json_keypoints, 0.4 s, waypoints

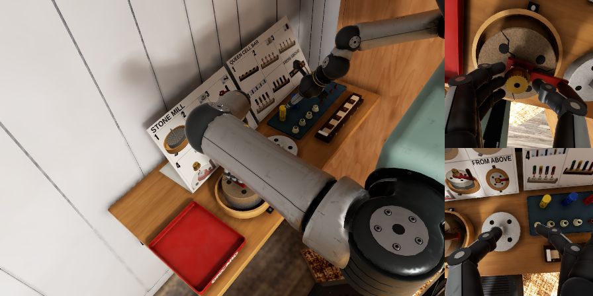R 549 -309 241, 58 -1 -82, -2 -100 0, 49, tips 0 -34 145, 23 103 129, 0 32 147, -23 103 129. L 562 -9 136, 0 -1 -100, 21 -98 1, 39, tips 0 29 145, 23 -27 147, 0 -28 147, -23 -28 146. Base. Camera 72 479 1038, 50 -44 -74, -75 -65 -13
{"right": {"points": [479.2, -308.3, 339.0, 549.2, -274.8, 241.1, 548.0, -343.7, 241.0], "thumb": [0.0, -34.3, 144.8], "index": [23.0, 102.8, 128.8], "middle": [0.0, 32.3, 146.6], "ring": [-23.0, 102.8, 128.8]}, "left": {"points": [562.3, -8.6, 255.6, 568.0, -38.5, 135.8, 555.7, 19.5, 135.5], "thumb": [0.0, 29.1, 144.8], "index": [23.0, -27.1, 146.5], "middle": [0.0, -27.9, 146.8], "ring": [-23.0, -27.6, 146.2]}, "base": [0.0, 0.0, 0.000]}

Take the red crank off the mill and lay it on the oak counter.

{"right": {"points": [478.3, -307.8, 337.3, 548.1, -274.1, 239.3, 547.0, -343.3, 239.2], "thumb": [0.0, -34.2, 144.9], "index": [23.0, 102.5, 128.6], "middle": [0.0, 32.1, 146.2], "ring": [-23.0, 102.5, 128.6]}, "left": {"points": [559.9, -8.1, 254.4, 540.9, -31.8, 134.6, 578.2, 13.9, 134.2], "thumb": [0.0, 28.9, 144.9], "index": [23.0, -27.5, 146.6], "ring": [-23.0, -28.0, 146.7]}}
